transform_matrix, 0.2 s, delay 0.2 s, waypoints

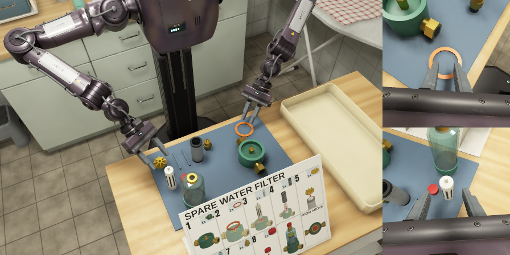R 480 -252 142, 61 35 -71, 50 -87 0, 56. L 387 131 53, 32 -56 -76, -87 -49 0, 26. Base. Camera 1099 -322 1046, -60 19 -78, 38 92 -7
right matrix: 0.614 0.496 0.614 0.480 0.348 -0.868 0.353 -0.252 0.708 -0.003 -0.706 0.142; gripper: 0.056
left matrix: 0.375 -0.871 0.318 0.387 -0.667 -0.492 -0.560 0.131 0.644 -0.002 -0.765 0.053; gripper: 0.026
base: 0.000 0.000 0.000

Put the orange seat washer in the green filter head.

right matrix: 0.610 0.495 0.618 0.481 0.347 -0.869 0.354 -0.252 0.712 -0.001 -0.702 0.142
left matrix: 0.382 -0.868 0.318 0.397 -0.662 -0.497 -0.561 0.114 0.645 0.003 -0.764 0.028
